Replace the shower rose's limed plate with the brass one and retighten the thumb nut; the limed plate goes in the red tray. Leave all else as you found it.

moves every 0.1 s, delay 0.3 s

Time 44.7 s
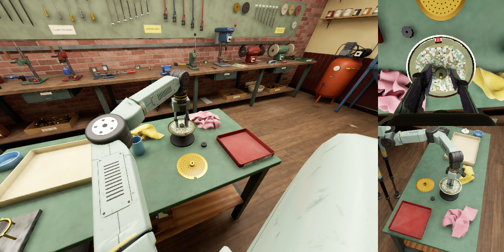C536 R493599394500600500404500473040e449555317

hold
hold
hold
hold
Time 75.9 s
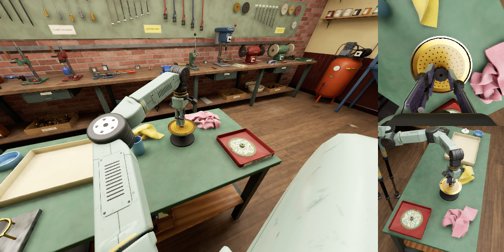C536 R493594394500600500545500589029e450555317

R501500500500555500500
R501500500500555500500
R500500500500551500500
R500500500500532500500
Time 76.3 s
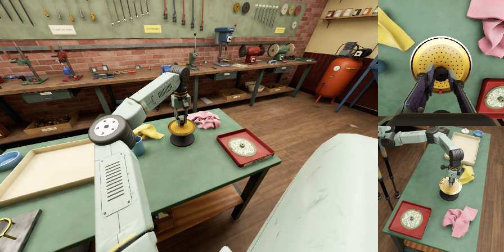C536 R493594394500600500596500526029e451557318

R500500500500512500500
hold
hold
R501500500500499500510
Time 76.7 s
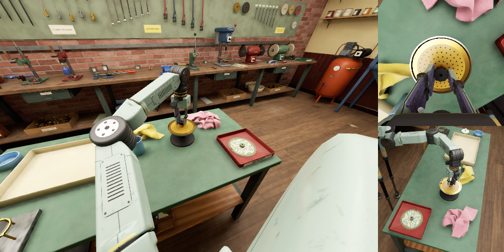C536 R493594394500600500591500459029e451558318

hold
R501500500500500500500
hold
R499500500500496500500
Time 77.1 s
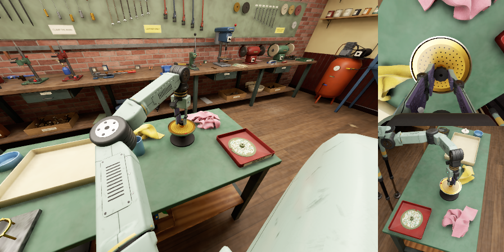C536 R493594394500600500590500457029e451558318

R499500500500478500500
R500500500500458500500
R500500500500450500500e500490497
R500500500500448500500
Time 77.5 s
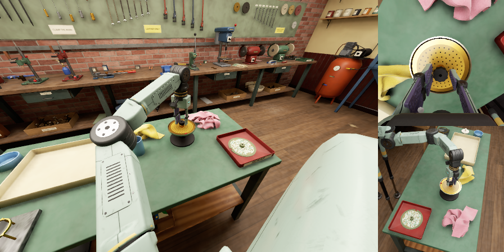C536 R493594394500600500591500459039e451558318

R500499500500448500500
R500500500500448500500
R500500500500447500500
R499500500500447500500
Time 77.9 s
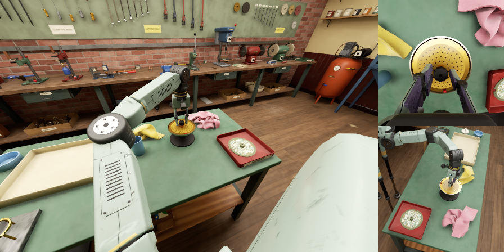C536 R493595394500600500596500528039e451555317

R499500500500447500500
R500500500500447500500
R500500500501447500500
R500499500501448500500
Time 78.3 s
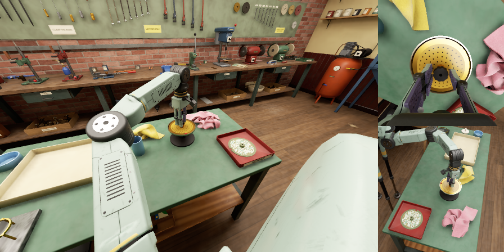C536 R493595394500600500548500588039e451553317

R499500500500449500500
R499500500500448500500
R500500500500448500500
R500500500500447500500
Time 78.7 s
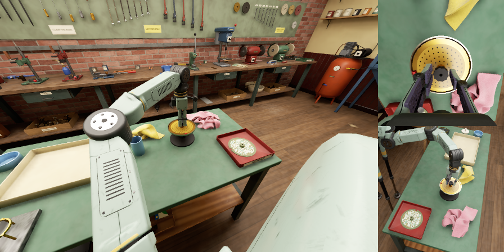C536 R493594394500600500470500595039e451550316

R500500500500447500500
R500500500500447500500
R500500500500448500500
R500500499500448500500
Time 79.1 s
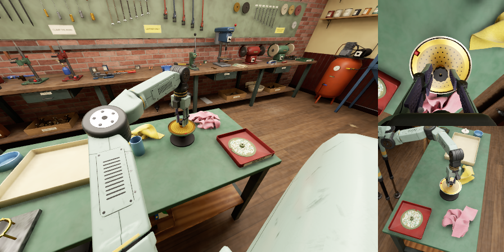C536 R493595394500600500411500546039e452548315

R500499499500447500500
R500499500500447500500
R500500500500448500500e500498499
R500500500500447500500e498502500
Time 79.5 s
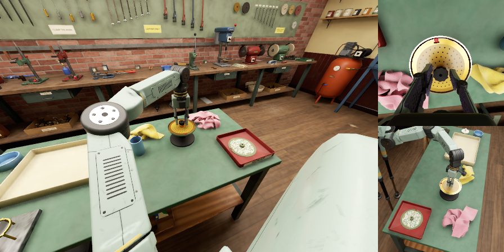C536 R493595394500600500405500469039e452545314

R500500500500448500500e497506501
R501500500500447500500
R501501500500447500500
R500500500500451500500
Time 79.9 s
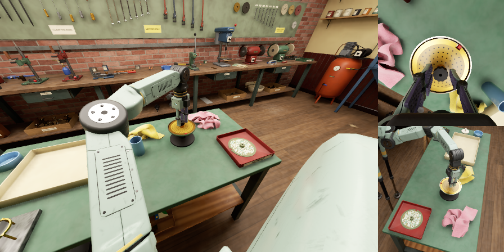C536 R493595394500600500456500410039e453544314

R500500500500470500500
R500500500500489500500
hold
R500500500500500500480
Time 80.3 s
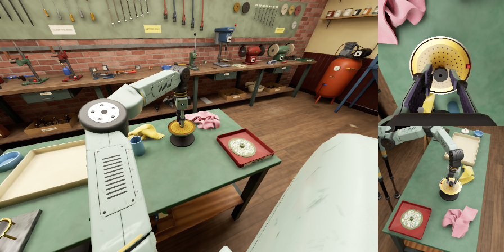C536 R493595394500600500531500405039e453542313

hold
hold
hold
hold
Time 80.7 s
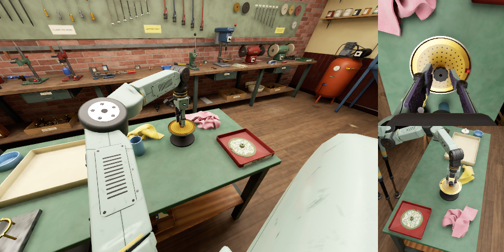C536 R493595394500600500540500409037e453542313

hold
R500500499500504500500
R500500499500522500500
R500500499500542500500
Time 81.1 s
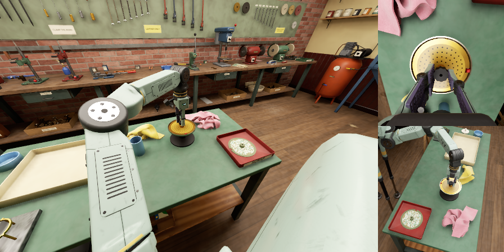C536 R493595394500600500540500409029e453542313

R500500499500551500500
R500500499500552500500
R500500500500553500500
R500500500500553500500
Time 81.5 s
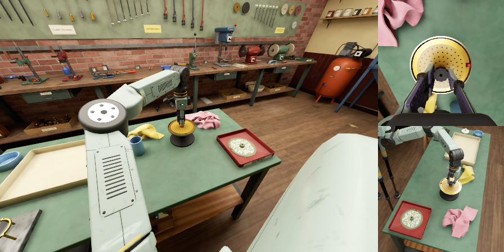C536 R493595394500600500509500400029e452543313

R500500500500554500500
R499500500500552500500
R499500500500552500500
R499500500500552500500
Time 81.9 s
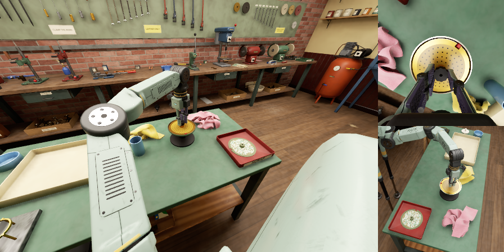C536 R493595394500600500435500424029e452547315

R500500500500553500500
R500500500500552500500
R500500500500553500500
R500500500500552500500
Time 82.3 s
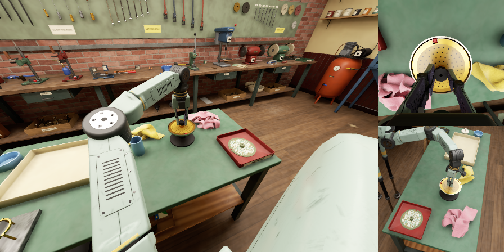C536 R493595394500600500400500494029e451550315

R500500501500553500500
R500500501500552500500
R500500501500552500500
R500500501500552500500
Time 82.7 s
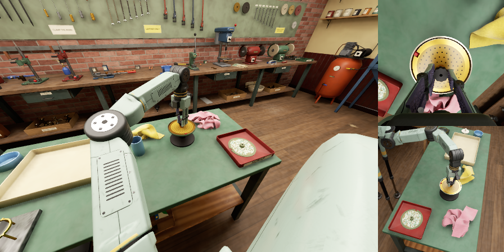C536 R493595394500600500425500567029e451552316

R500500501500553500500
R500500501500553500500
R500500500500552500500
R501500500500552500500
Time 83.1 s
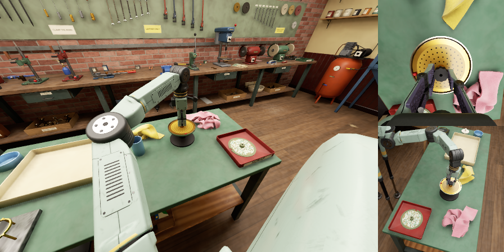C536 R493595394500600500495500600029e451554317

R501500500500552500500
R501500500500553500500
R501500500500554500500
R501500500500553500500
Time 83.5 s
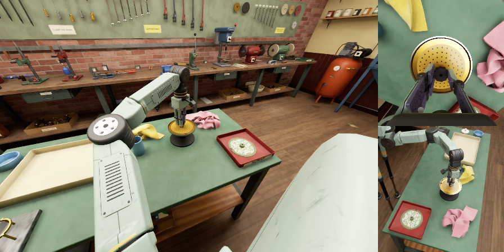C536 R493595394500600500567500574029e450556317

R501500500500552500500
R500500500500550500500
R500500500500530500500
hold
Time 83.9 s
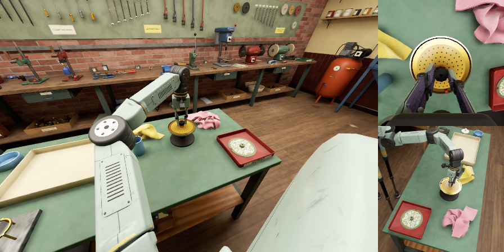C536 R493595394500600500600500504029e450557318

hold
hold
R501500500500500500510
hold
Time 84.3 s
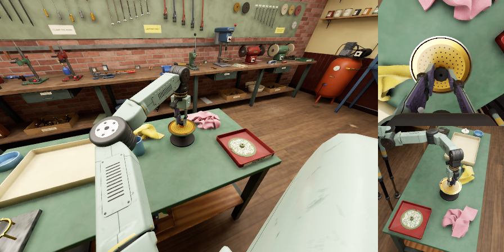C536 R493595394500600500590500457029e450558318

hold
hold
hold
hold
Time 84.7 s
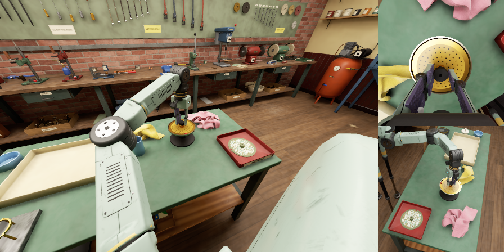C536 R494595394500600500590500457036e450558318

R499500500500488500500
R500500500500467500500
R500500500500453500500
R500500500500450500500e500489496
R499500500500449500500
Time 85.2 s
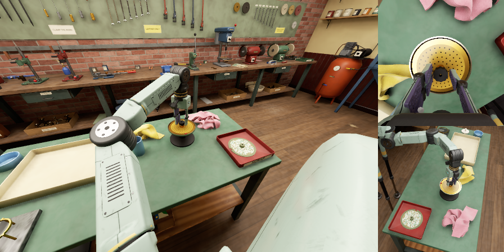C536 R493595394500600500593500464039e450558318

R500499500500449500500
R500499500500448500500
R500500500500448500500
R500500500500449500500
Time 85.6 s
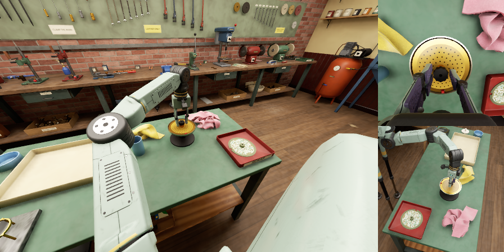C536 R493595394500600500593500536039e451554317

R500500500500449500500
R499500500500448500500
R499500500500448500500
R500500500500449500500
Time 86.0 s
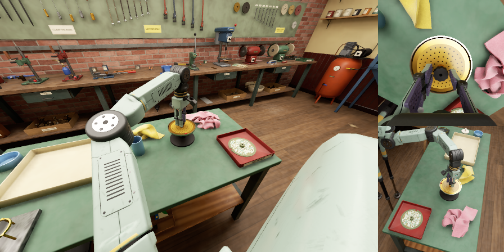C536 R493595394500600500541500591039e451552316

R500500500501449500500
R500500500501448500500e499498499
R499500500500448500500
R500500500500449500500
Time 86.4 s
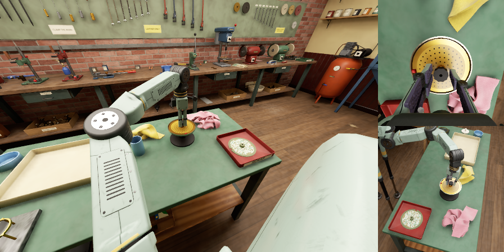C536 R493595394500600499464500593039e451550316

R500500500500448500500
R500500500500449500500
R500500500500449500500
R500500499500448500500
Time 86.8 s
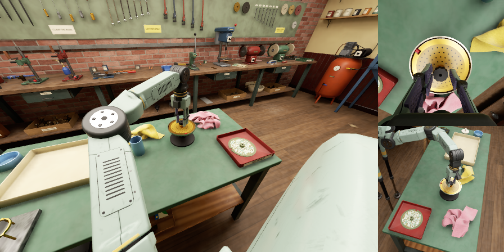C536 R493595394500600500408500540039e451548315

R500500499500448500500
R500499500500448500500
R500500500500449500500e501496499
R500500500500448500500e499501500
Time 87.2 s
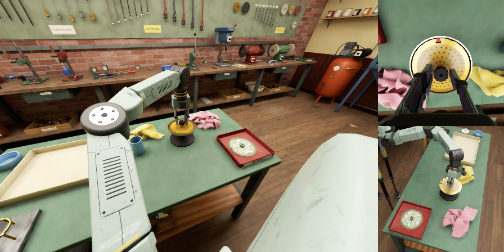C536 R493595394500600500407500464039e452545314

R500500500500448500500e498504501
R500500500500461500500
R500500500500481500500
hold
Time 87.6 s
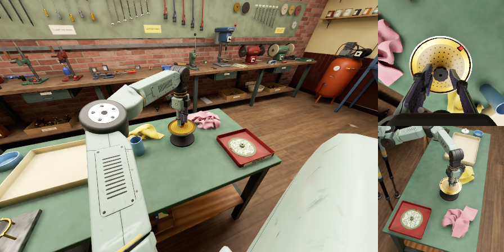C536 R493595394500600500461500408039e452544314

hold
R500500500500500500480
hold
hold
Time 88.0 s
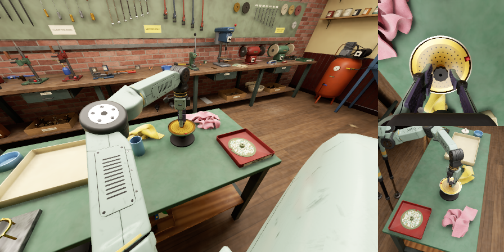C536 R493595394500600500496500400039e452544314

hold
hold
hold
hold
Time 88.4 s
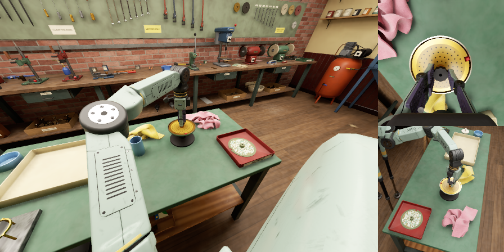C536 R493595394500600500496500400030e452544314

hold
R500500500500512500500
R500500500500533500500
R500500500500547500500
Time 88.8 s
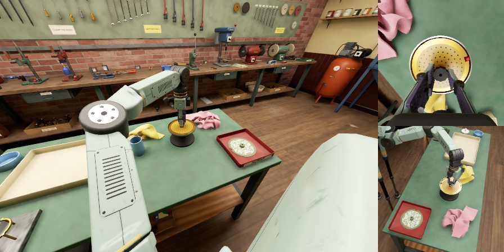C536 R493595394500600500496500400029e452544314

R500500500500551500500
R500500500500551500500
R500500500500552500500
R500500500500551500500
